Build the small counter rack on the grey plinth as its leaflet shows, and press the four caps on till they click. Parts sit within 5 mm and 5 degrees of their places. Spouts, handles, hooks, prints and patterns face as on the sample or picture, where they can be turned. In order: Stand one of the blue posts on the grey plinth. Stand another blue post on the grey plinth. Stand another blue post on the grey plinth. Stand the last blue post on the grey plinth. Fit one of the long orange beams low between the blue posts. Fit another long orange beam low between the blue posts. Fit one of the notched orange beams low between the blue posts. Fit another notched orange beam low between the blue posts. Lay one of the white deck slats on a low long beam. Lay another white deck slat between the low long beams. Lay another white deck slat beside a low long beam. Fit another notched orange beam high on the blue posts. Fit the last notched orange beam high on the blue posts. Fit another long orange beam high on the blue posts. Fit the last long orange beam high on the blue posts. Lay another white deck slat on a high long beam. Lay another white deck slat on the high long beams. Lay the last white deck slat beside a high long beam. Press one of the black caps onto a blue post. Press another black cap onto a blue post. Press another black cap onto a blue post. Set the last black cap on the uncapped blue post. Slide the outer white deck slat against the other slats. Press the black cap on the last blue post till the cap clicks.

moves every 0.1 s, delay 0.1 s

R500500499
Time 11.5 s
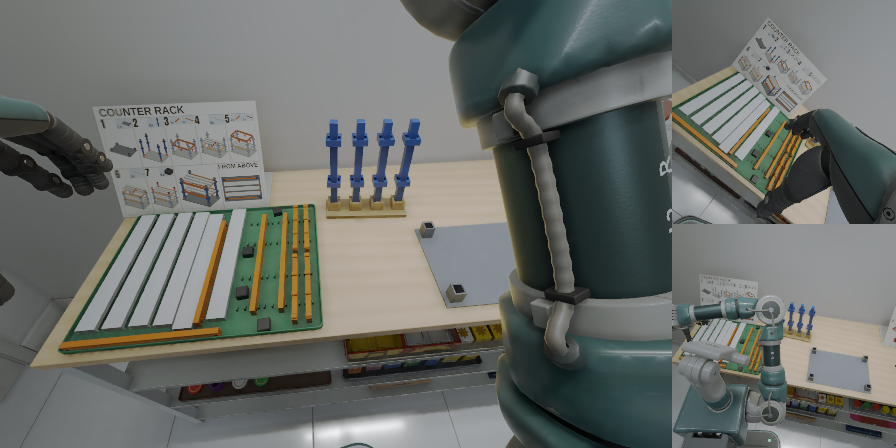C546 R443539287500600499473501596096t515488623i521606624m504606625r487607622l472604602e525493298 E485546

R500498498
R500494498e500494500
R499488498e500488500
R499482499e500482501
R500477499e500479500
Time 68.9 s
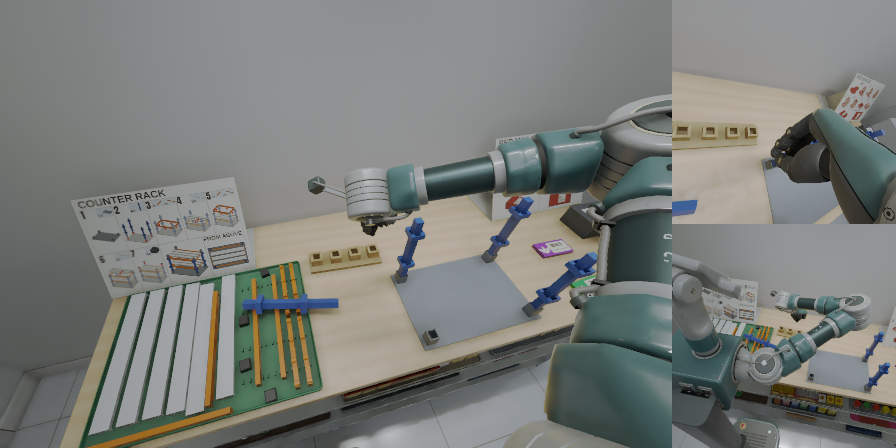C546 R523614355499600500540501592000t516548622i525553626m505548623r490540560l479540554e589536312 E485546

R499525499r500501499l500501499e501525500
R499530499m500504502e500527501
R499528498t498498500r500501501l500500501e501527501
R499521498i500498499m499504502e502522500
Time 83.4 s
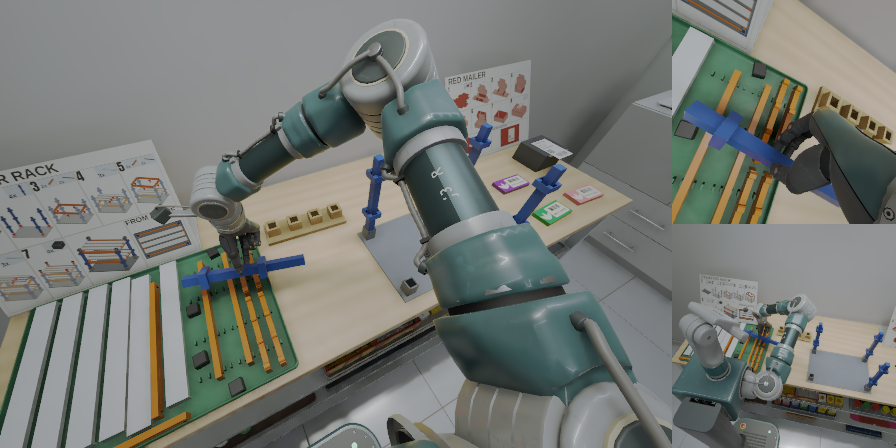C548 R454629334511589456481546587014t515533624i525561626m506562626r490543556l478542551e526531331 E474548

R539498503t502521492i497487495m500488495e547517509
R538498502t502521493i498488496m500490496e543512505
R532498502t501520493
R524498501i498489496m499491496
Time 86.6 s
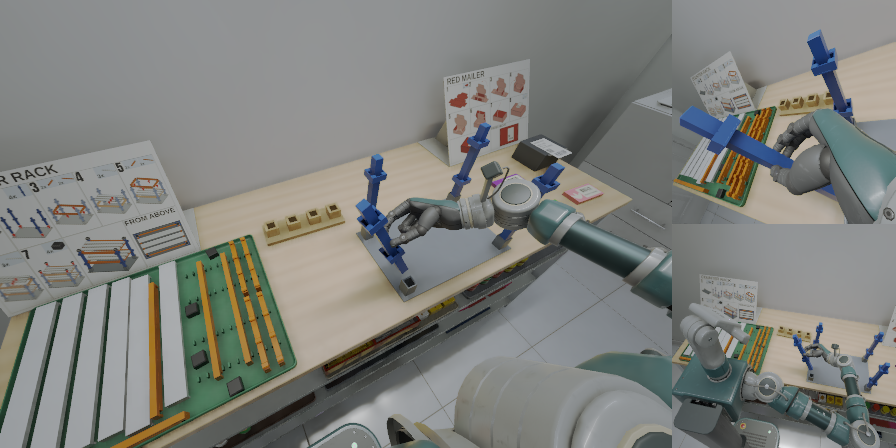C548 R533601332422537450453517587015t515531624i524560626m506562625r490543556l478542551e622569265 E474548

R531503499496503517500e494528482
R529507500496503515500e493526487
R525510501497503513500e491529489
R520510501498503510500e490528491
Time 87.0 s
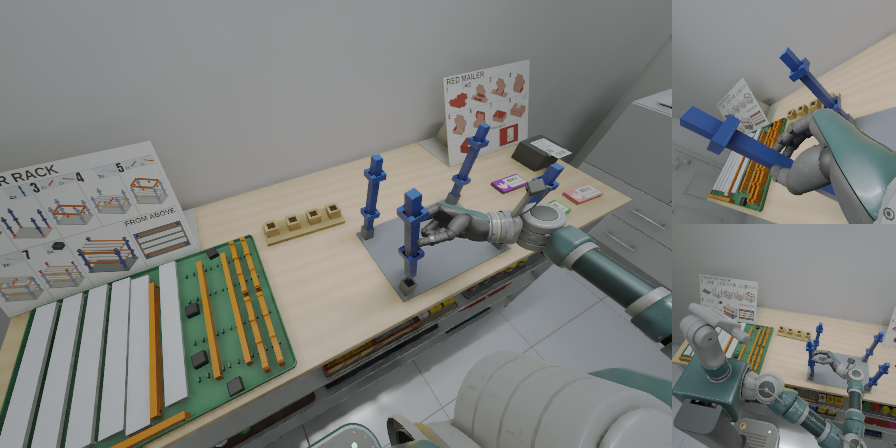C548 R546601332413514452454511588015t515531624i524560626m506562625r490543556l478542551e620581256 E474548

R514508500498503507500e491522494
R508505500t503519494i498489496m500492497e494514497
R503502499499500502500e497506500
hold
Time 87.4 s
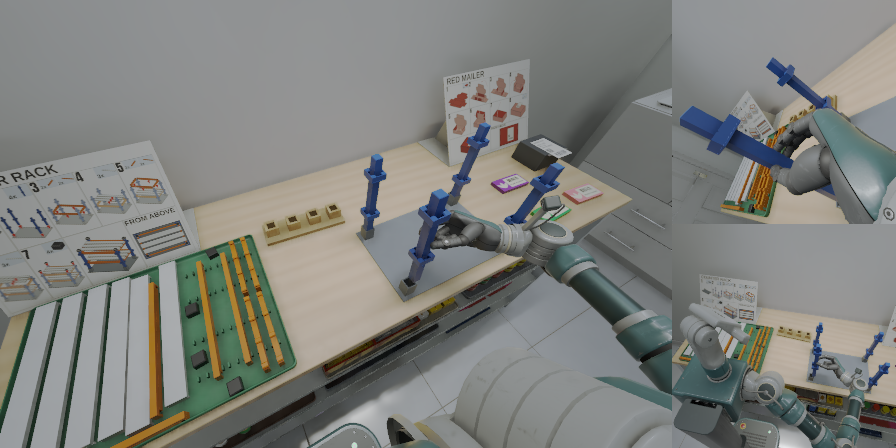C548 R552604333410503456456509589015t515531624i524560626m507562625r490543556l478542551e617589253 E474548

R499499499500500500500
hold
hold
hold
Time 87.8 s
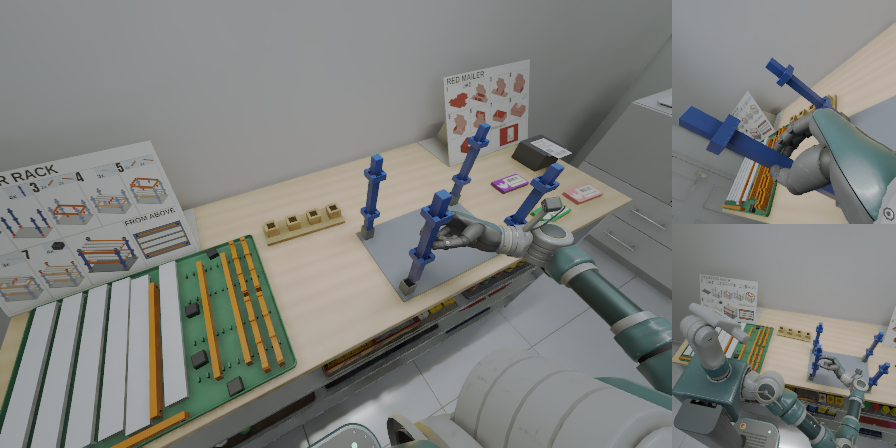C548 R552604333410502455456508589015t515531624i524560626m507562625r490543556l478542551e617590253 E474548

R499500500
hold
R498499500
hold
hold
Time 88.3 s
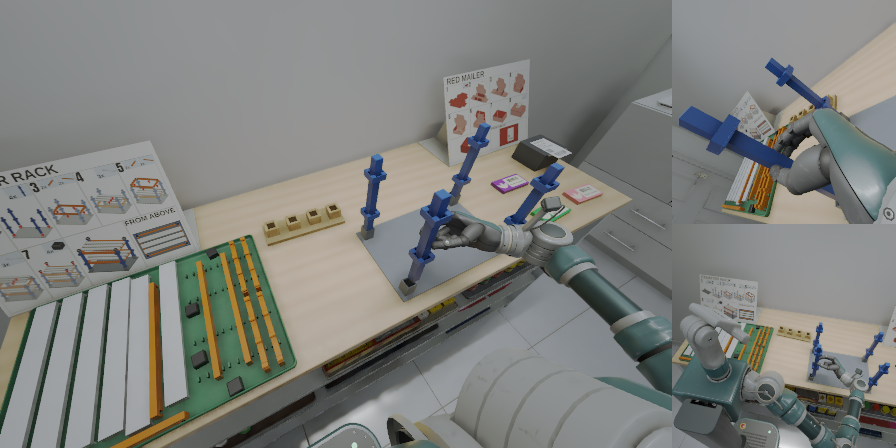C548 R552604333411502455456509589015t515531624i524560626m507562625r490543556l478542551e617590253 E474548

hold
R500497499t504519494m499492497e499503500
R500494499e497506499
R499496498500500501500e495509499
R497500498500500502500e494512499
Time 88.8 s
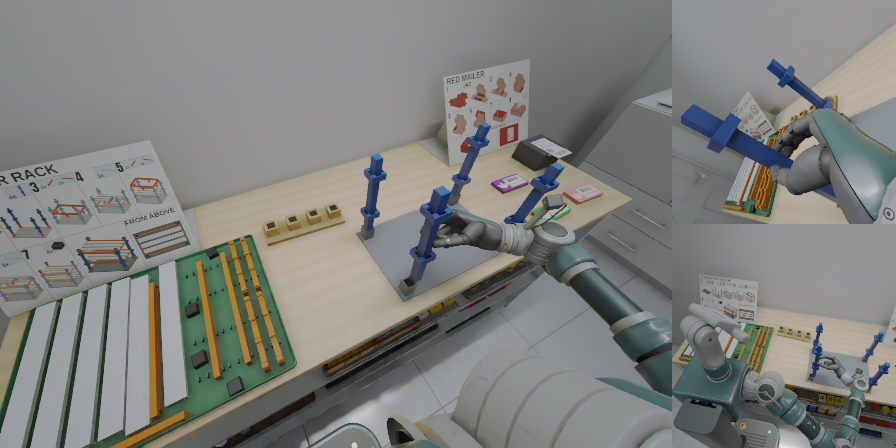C548 R552603333411502455456508589015t516531624i524560626m507561625r490543556l478542551e616592252 E474548

R497505497499500503500e493514499
R498505497499500503500e493513499
R498503498e495508500
hold
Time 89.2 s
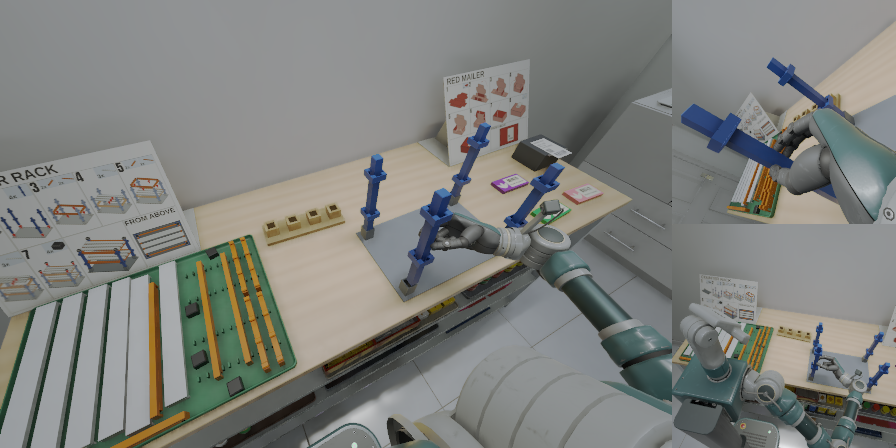C548 R551605332411498455455508589015t516531624i524560626m507561625r490543556l478542551e613596251 E474548

R499500499
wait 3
R499500499501499501500
R499502500502499502500
R499504500
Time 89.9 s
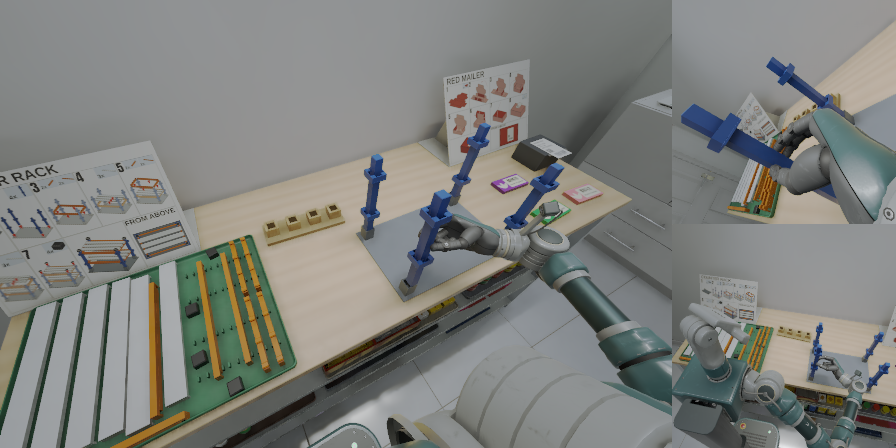C548 R551605332411498455455507589015t516531624i524560626m507561625r490543556l478542551e613597252 E474548

R499505499501500501500
R499505499501500500500
R499505499e495508501
R499505499e493511501
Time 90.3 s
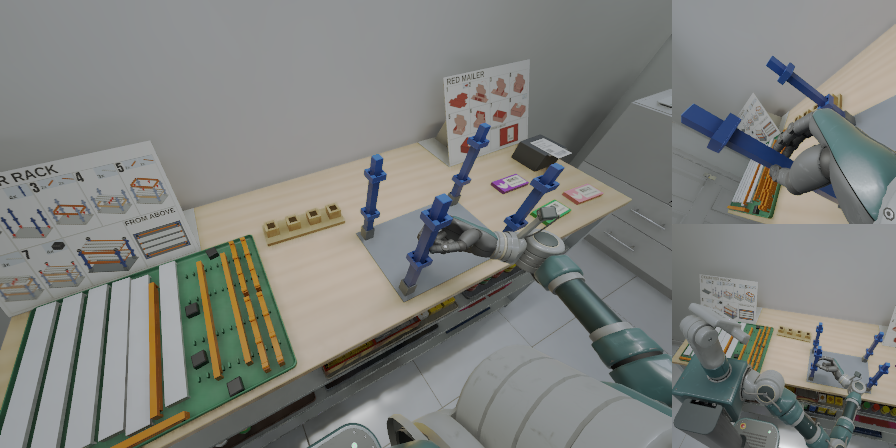C548 R551607332411497454454505589015t516531624i524560626m507561625r490543556l478542551e612599252 E474548

R499505499e493511500
R499505499e495508501
R499506499
R499505500
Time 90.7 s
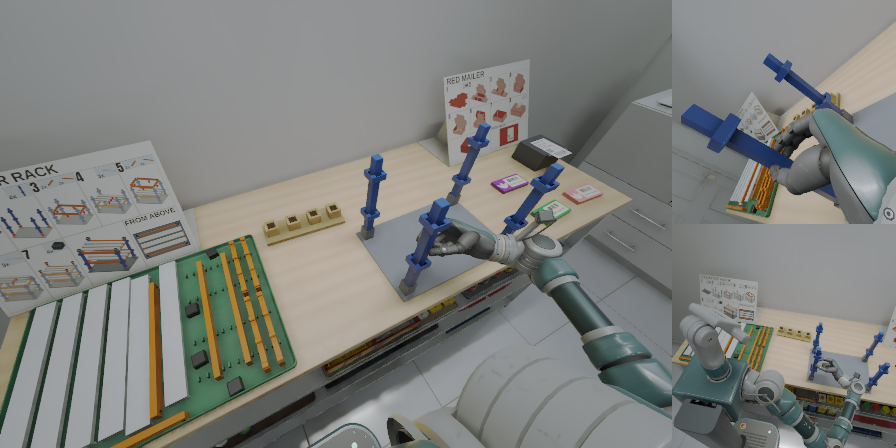C548 R551609332411497454454504589015t516531624i524560626m507561625r490543556l478542551e609603252 E474548

R499505500
R499505499
R500505499
R500505499
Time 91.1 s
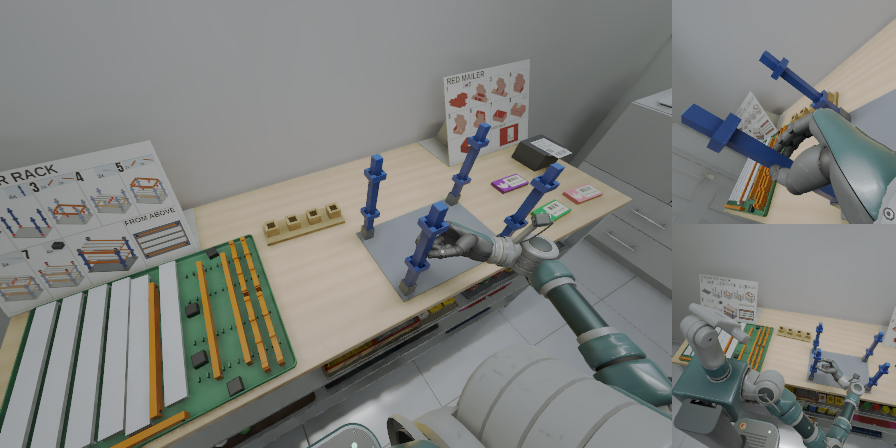C548 R551611332411497454454504589015t516531624i524560626m507561625r490543556l478542551e609603252 E474548

R499505499
R499505499
R499505499
R499506499
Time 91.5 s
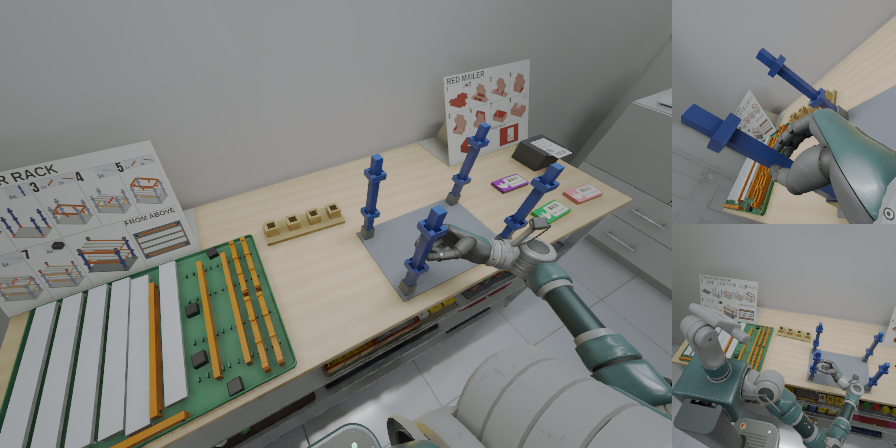C548 R551614332411497454454504589015t516531624i524560626m507561625r490543556l478542551e608604252 E474548

R499505499
R499504500
hold
hold
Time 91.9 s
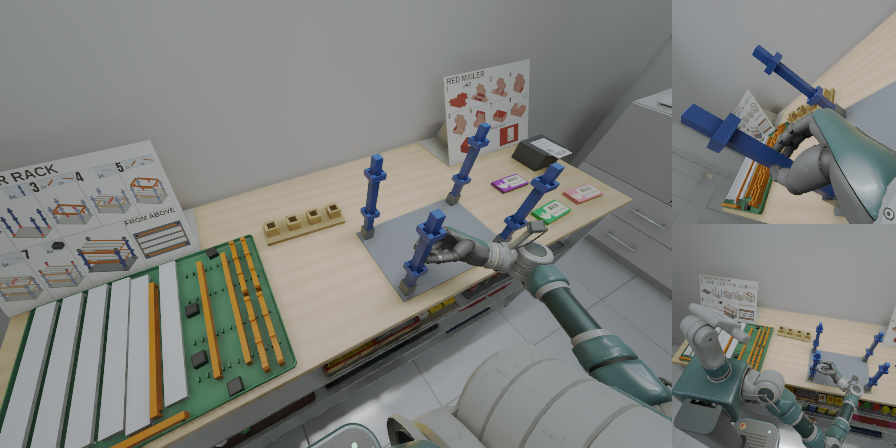C548 R551616332411497454454504589015t516531624i524560626m507561625r490543556l478542551e608605252 E474548

hold
Rt501510498i499494499m500497499
Rt501500500i500499500m500499500
Rt500499500i500501500m500501500
Rt500499500i500502500m500502500
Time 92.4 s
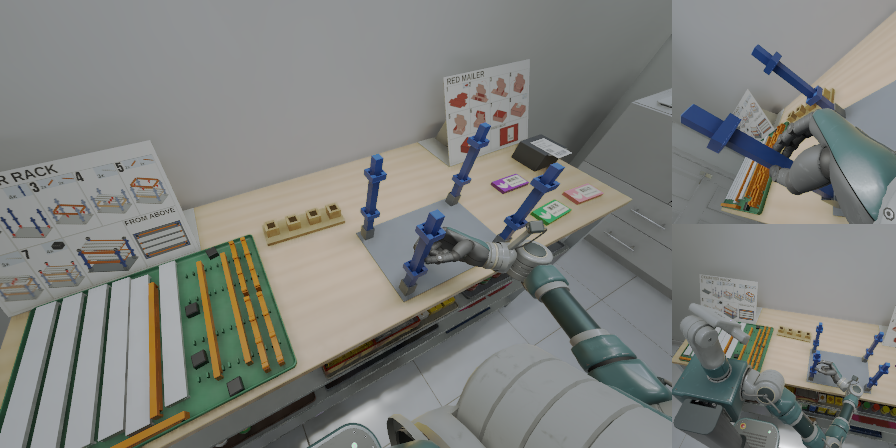C548 R551616332411497454454504589017t516529625i524561626m507562626r490543556l478542551e608605252 E474548

Rt500499500i500502500m500503500
Rt500498500i500503500m500503500
Rt500493499i500509499m500507499r500498503l500499503
Rr500497504
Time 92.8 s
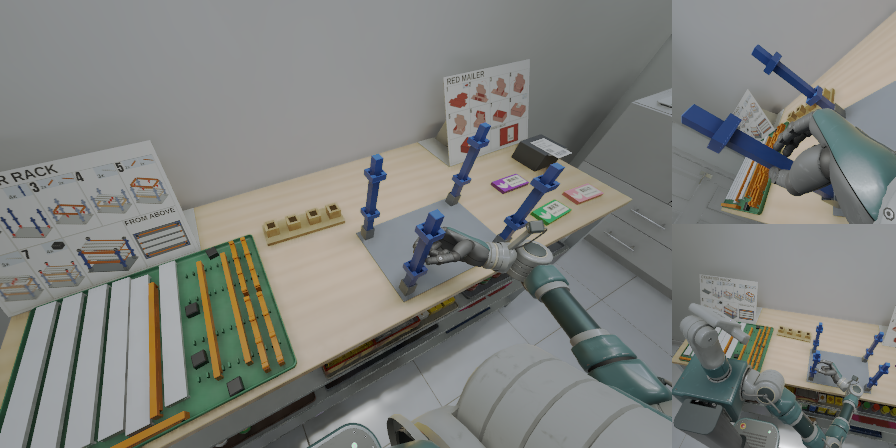C548 R551616332411497454454504589021t516528625i524563626m507565626r490543556l478542551e608605252 E474548

Rt500496500i499506500m499505500r500498506l501498506
Ri499502500l500499503
R502499500t499500500l500500503
R507499502r500500502l500500502
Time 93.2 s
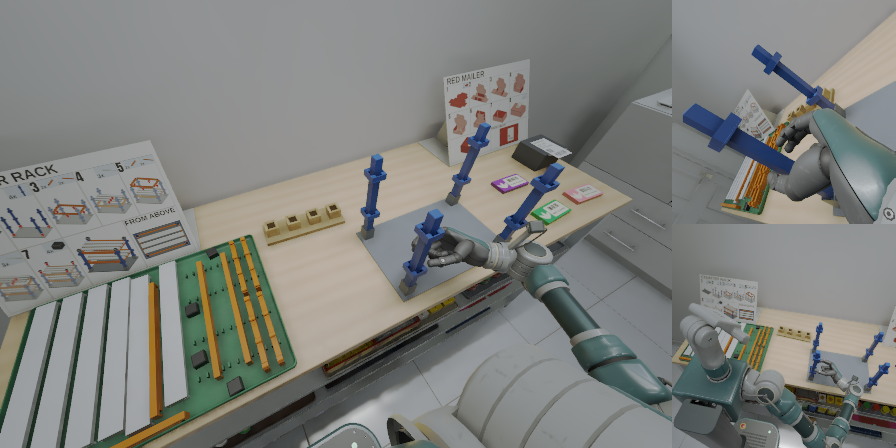C548 R551616332411497454454504589035t516522625i524572626m506571625r490540562l478540556e608605252 E474548

R513499506r500500502
R519499510r500500502
R521499510r500500502l501500501
R517499508e498501512
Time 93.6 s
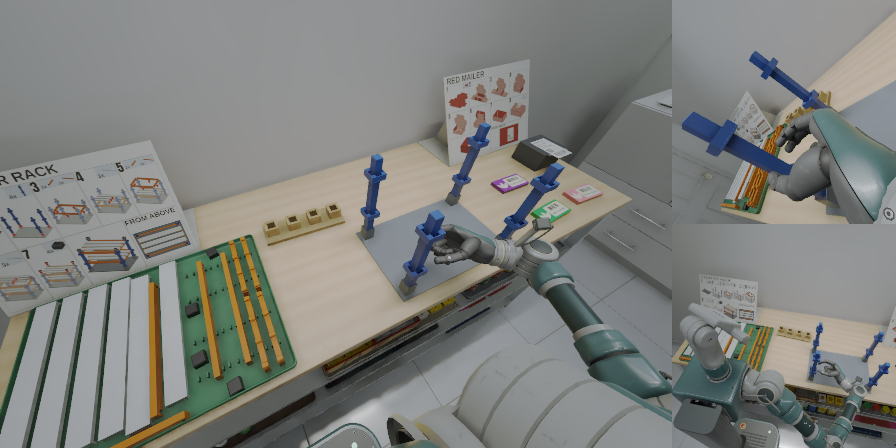C548 R558616335411497454454504589034t515522624i523571625m506571625r490540565l478540558e609603256 E474548

R510497504l500499501e496505507
R504493501l500499501e496505503
R500487499e499502500
R499479499
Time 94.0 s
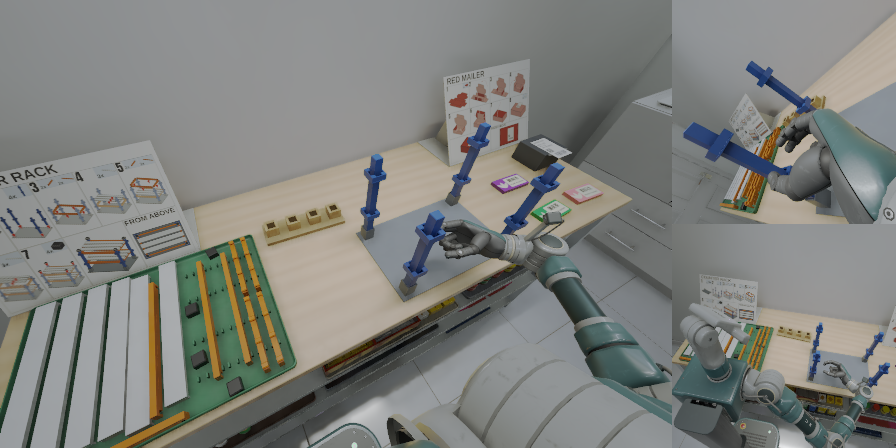C548 R562614337411497454454504589034t515522624i523571625m506571625r490540566l479539560e608605257 E474548

R498478499
R499482499
R499489499
hold
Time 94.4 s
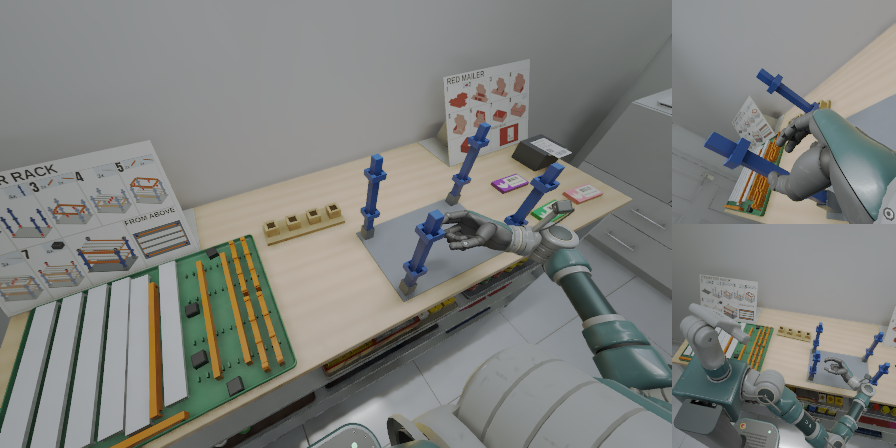C548 R562607337411498454454505589034t515522624i523571625m506571625r490540566l479539560e609603257 E474548

R499498499
hold
hold
hold
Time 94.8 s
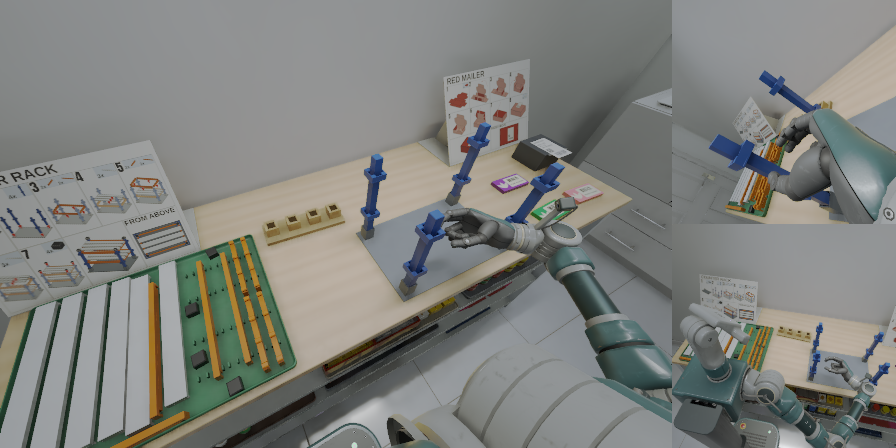C548 R562606337411498454454505589034t515522624i523571625m506571625r490540566l479539560e609602257 E474548

R499498499
R499493499e499494502
R499486499e499486502
R499479499e500479502
R499474499e501477502
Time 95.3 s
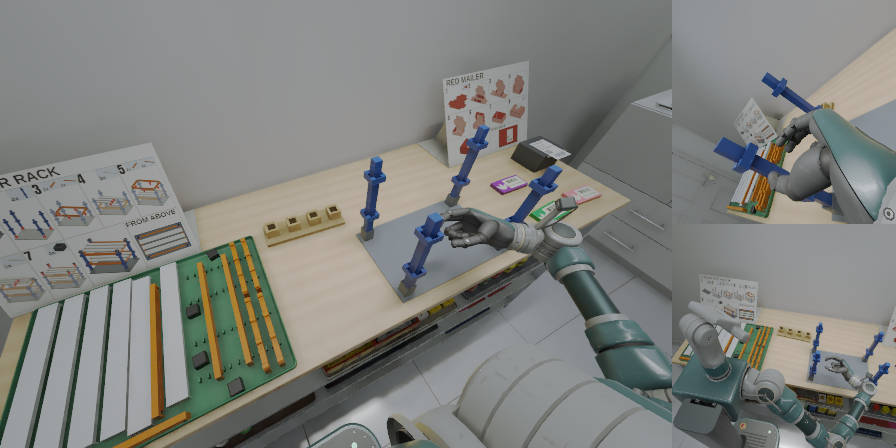C548 R562606337411498454454504589034t515522624i523571625m506571625r490540566l479539560e609602256 E474548

R499472500e501476502
R499475500e500477502
R499478499e500478502
R499479499e500479501
